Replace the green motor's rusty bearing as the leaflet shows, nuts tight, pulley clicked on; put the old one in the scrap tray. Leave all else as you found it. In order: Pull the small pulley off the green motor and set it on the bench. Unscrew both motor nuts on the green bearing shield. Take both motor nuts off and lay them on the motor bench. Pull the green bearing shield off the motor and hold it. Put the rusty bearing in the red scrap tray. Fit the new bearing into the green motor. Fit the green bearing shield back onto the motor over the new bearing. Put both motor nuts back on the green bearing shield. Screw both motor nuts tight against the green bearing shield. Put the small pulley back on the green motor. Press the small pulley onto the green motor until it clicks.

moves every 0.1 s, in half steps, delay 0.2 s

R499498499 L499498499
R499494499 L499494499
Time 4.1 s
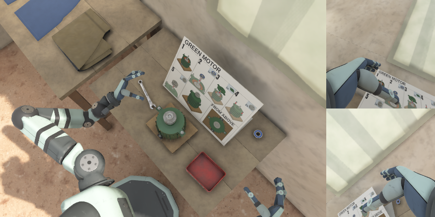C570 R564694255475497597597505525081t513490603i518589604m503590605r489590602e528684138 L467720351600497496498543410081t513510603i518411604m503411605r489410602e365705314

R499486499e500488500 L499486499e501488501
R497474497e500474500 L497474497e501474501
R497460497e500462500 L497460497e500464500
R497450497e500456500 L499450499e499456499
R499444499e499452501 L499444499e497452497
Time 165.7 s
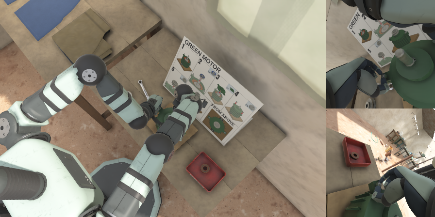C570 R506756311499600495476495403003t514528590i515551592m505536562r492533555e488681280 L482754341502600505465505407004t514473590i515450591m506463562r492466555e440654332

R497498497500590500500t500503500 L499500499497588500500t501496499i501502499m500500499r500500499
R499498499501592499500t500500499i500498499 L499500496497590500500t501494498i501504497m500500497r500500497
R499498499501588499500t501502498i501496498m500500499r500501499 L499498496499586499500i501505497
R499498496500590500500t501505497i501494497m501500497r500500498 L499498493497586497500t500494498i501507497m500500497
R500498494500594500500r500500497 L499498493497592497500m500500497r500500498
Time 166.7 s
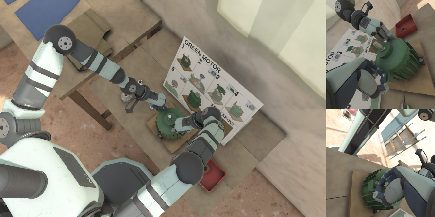C570 R506756313495600500401495513001t513530590i515549590m505536558r492534552e508666262 L483754342504600499402504520003t514472590i515451592m506463556r492466550e416651355

R497498494501608501500m500500498r500500498 L495500491499606499500
R494498494503608500500m500501498r500501498e517472451 L493500493499606499500
R493498496501610499500e509478466 L492502494499606499500i501507497m500499499r500499499
R492498497500608500500i500497499r500501499 L493502496500604500500
R493498498500610500500 L493502498500606500500
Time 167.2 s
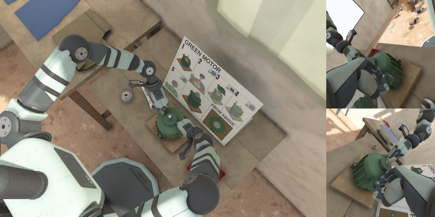C570 R508756312497600505457495590001t513529590i516549591m505537554r492534549e515653247 L483754340502600495463506593004t514474590i515451591m506463554r492465548e425660352

R492498500499602499500 L494502497500600500500
R490498501500592497500m500501499r500501499 L494504497500588500500
R491498503501586499500 L494504500499582499500
R493498504501582499500 L494504500499580499500
R493498507500584497500 L494504500500582500500
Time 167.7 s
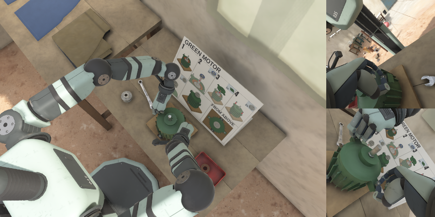C570 R508756310502600504548496588001t513529590i515549591m505538553r492535548e510649253 L482754339497600496551505586004t515474590i515452592m506462553r492464547e439676340

R493498507500590497500 L493504498500584500500
R493498507500598497500 L493504498499592499500
R494498506500586497500t502504498i500499499 L494504500500582500500t500496499i501503498
R496498507501550499500t501501500i500501500 L496502498500544500500t500499500i500501500
Rt501500500 L496502498500512500500t500501500i500499500
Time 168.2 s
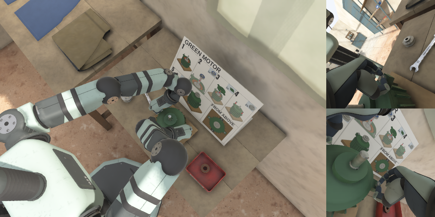C570 R507756310504600501596496527002t513529590i515549591m505538552r492536547e495656272 L482754339495600498597505525004t515474590i515452591m506462553r492464547e446684328

Rt501500500
Rt501500500i500501500 Lt500501500i500498500
Rt501500499 Lt500502500i500498500
Rt501496500i499504500 Lt500505500i499495500
Rt502495500i499505500m500499504r500499504 Lt500506500
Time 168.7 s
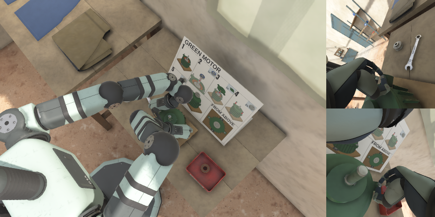C570 R507756310505600501600495505005t512527591i515551591m505538552r492536547e492658276 L482754339494600500600506504006t515475590i515451591m506462553r492464547e447684325

Rt503496500m500499505 Lt500503500i499496500m500500501r500500501
Rt502499500m500500505r500499505 Lt500499500i500497500m500501505r500501504
Rm500500505r500499505 Lt500497500m500500505r500502505
R499496499t500501500m500500504 L497496497m500500505r500502505
Rm500499504r500500503 Lm499500505r500501504
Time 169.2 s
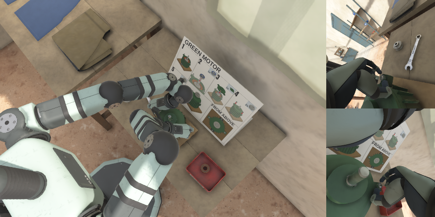C570 R507756311505600501600495506012t514522590i514556592m505537557r492535551e492658276 L482754339494600500600506505013t515480590i515446591m506463555r492465549e447684325

Lr500500503
hold
Lm500500501
hold
R499498499499482499500 L496498498501478499500
R499500499499444499500 L497498497501434499500
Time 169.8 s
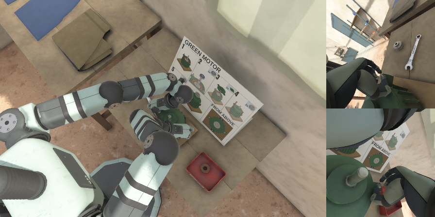C570 R507756311505600501600495506011t514523590i514556592m505536562r492534555e492658276 L482754339494600500600506505011t515478590i515444591m505463562r492466555e447684325

R500498497500418500500 L499498499501402501500
R500498497500410500500 L499496499501396501500
R500498500500412500500 L500498497501398501500
R500498500501416501500 L500498497501402501500
R500496500501416501500 L499498499501404501500
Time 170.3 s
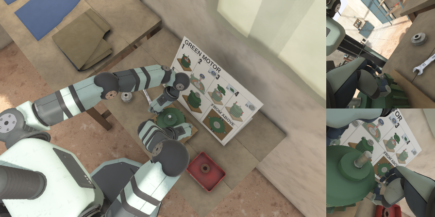C570 R507756311505600502584495554011t514523590i514556592m505536562r492534555e499652267 L482754339496600497579505561011t515478590i515444591m505463562r492466555e443681334

R499496501501414501500 L499496499501402499500
R499496501501408501500 L497496500501396499500
R499496501501404501500 L497496503500392500500
R499496501501402501500 L499498501500390500500
R497498503501402501500 L499498501501386501500e438448534
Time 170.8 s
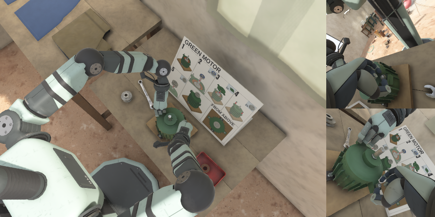C570 R507756311501600504521496598011t514523590i514556592m505536562r492534555e512649249 L483754340500600495498505600011t515478590i515444591m505463562r492466555e431666348

R497498500501402501500 L499498501501388501500
R496500498500402500500 L497498500503388500500
R496498498500402500500 L497498500503388500500
R496498498499406501500 L496498501501392501500
R497500497499412501500 L499498501501396501500
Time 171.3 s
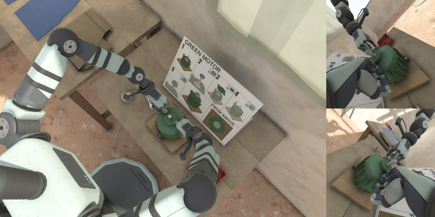C570 R506756312497600504437495577011t514523590i514556592m505536562r492534555e513654251 L482754341504600497413505549011t515478590i515444591m505463562r492466555e417652355

R497500497500416500500 L497500500504402502500e542488466
R496500496500422500500 L499500499504408502500
R496498496500424500500t500501500i500499500 L499500499503410500500i500501500
R496500496499424499500t500504500i500496500 L500498497503410500500t500496500i500504500
R496502496499424499500t500505500i501495500 L501498499504410502500i500505500
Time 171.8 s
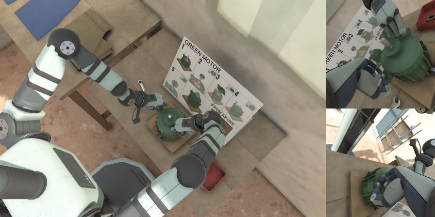C570 R506756312495600501400495508011t514523590i514556592m505536562r492534555e508667263 L482754341504600501409504460011t515478590i515444591m505463562r492466555e423648349

R496502496497438500500i501495500 L499500499503424503500t500496500i500505500
R497500497499468501500i501495500 L499500499501458501500t500497500i501505500
R496498498500496500500i500495500 L499502499501490501500i501505500
R496498498500506500500t500498499i500499499 L499500499501504501500t500498500i501505500
R499498499500520500500t500500499i500497498m500500499r500500499 L499500499500520500500t500501500i500501499
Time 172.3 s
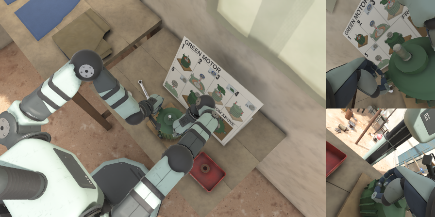C570 R506756311495600498412494453004t514527591i515551592m505536562r492534555e501677271 L482754341503600504453505412004t515473590i515450592m505463562r492466555e438652334

R499498499500548500500t501504498i501496497m500500497r500500497 L499502499499552499500t500499498i500503497m500500499r500500499
R499498499500572497500t501505498i501495497 L499502499499576499500m500500497r500500498
R500498500501580499500t500506498i501493497m500500497 L497500497499584499500t500496499i501505498r500500497
R499496499500580500500m500500497r500500498 L497500497499586499500m500500497
R499496499500582500500r500500498e529454453 L499500496497588497500t500497500m500500497r500500498e431508563
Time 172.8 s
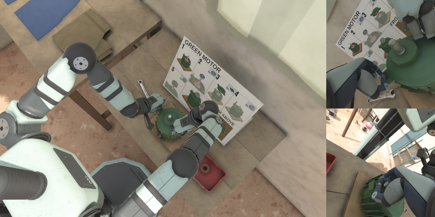C570 R506756312495600499402495483003t515527590i515549591m505536560r492534553e505672267 L482754341503600503427505432003t515473589i515451591m505463561r492466554e432649341

R500498500500588500500t501505498m500500497r500500498 L499500496497598497500r500499498
R501498499500596500500r500500498 L499500496497608497500
R500498497500602500500m500500497r500500498 L500502494497612497500
R500498497501606499500 L497502494499614499500
R500498497501606499500t501506497m500501498r500501498 L497502494499616499500
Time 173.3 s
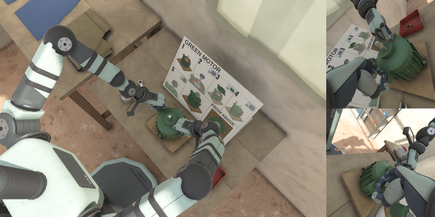C570 R506756312496600502414495551003t514527590i515548591m506537556r492534551e512658254 L483754341505600500400505501003t514472590i515451592m505463557r492466551e416650354

R500498497501604499500 L496502496499616499500t502495498i501506498m500500499r500499499
R500498497500604500500 L496502496499616499500
R497498497500606500500e482490525 L493504496500616500500t502493497i501507497m500500498r500499498
R497500497501598499500r500501499 L493504496499606501500
R496500498500590497500 L494504497499596501500
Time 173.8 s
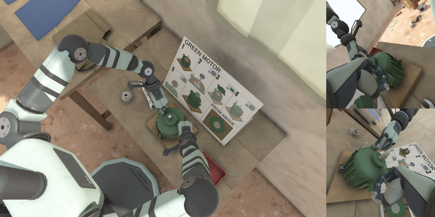C570 R507756311500600505504495600003t514527590i515548592m506537553r492535548e513650247 L483754340503600496460505592003t514473590i516452592m505463556r492465550e425659352

R496500498499584499500 L493504498500590500500m500499498r500500498
R496498501499582499500 L493504498500590500500
R496498501500586500500 L493504498500592500500e541560447
R496498501501594499500 L493504498500598500500
R496498501500600497500t501505498i501495497 L493504498500606500500t501494497i501506497
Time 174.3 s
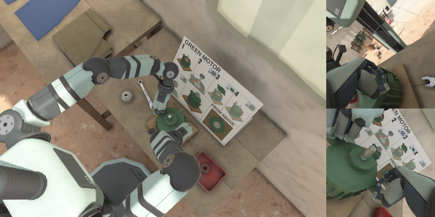C570 R507756311503600503576496565003t514527590i515549592m506538553r492536547e502650263 L482754339498600495547505588004t514473590i515452592m505462553r492464547e438676341

R496498501499572499500t500502499i500498499 L493504498500576500500t500497499i500502499
R496500501499534499500t501500500i500501500 L496504498500534500500t501500500i500499500
Rt500499500 Lt500501500
R497500500i500501500
Rt500499500i500501500 Lt500502500i500498500
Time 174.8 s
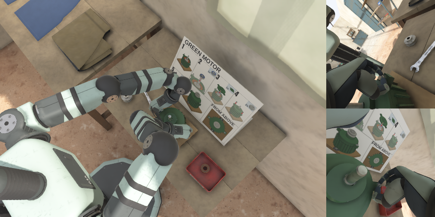C570 R507756310505600501600495507004t514526590i515548592m506538553r492536547e491658276 L482754339496600498592505538004t514474590i515452591m505462553r492464547e445683330

Rt500497500i499502500 Lt500503500i500497500
Rt500495500i499504500 Lt500505500i499493500m500501502r500501502
Rt500496500i499504500m500500501r500499501 Lt500503500m500501505r500501504
Rt500499500i499504499m500499505r500499504 Lt500500501r500502505
Rt501502500m500499506r500498505 Li500499500m500500505r500501505
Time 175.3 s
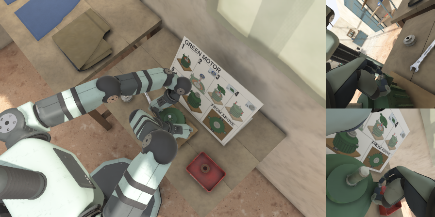C570 R507756311505600500600495505009t514523590i515552592m506538553r492536547e491658276 L482754339496600498593505537010t514477590i515448591m505462553r492464547e445683330

R499498499i500501500m500499506r500498505 L496496498t500498500m500500505r500501505
R499496499m500500505r500499504
Rr500500503 L496496498r500500502
Rr500500502 Lm500500501
hold
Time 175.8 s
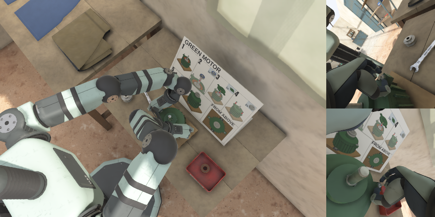C570 R507756311505600500600495505010t515523590i514556592m506536560r492533553e491658276 L482754339496600498593505537011t514477591i515444592m505463561r492467555e445683330

Rr500500501
R499498499500498500500 L497498497500498500500
R500500500500464500500 L497498497501474501500
R500500500500422500500 L497498497501444501500
R500498497500406500500e562466435 L497498497501430501500
R500498497501412501500 L499498496500434500500
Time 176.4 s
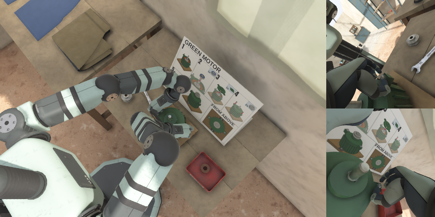C570 R507756311505600501597495524010t515523590i514556592m506536562r492534555e492656275 L482754339495600498587505549010t514477590i515444592m505463562r492466555e444683331

R499500499500416503500 L500498497500438500500
R499498501500418500500 L499498499500440500500
R499496501501416501500 L497498500500440500500
R499496501501410501500 L496498498500436500500
R499496501503402500500 L497498500501430501500
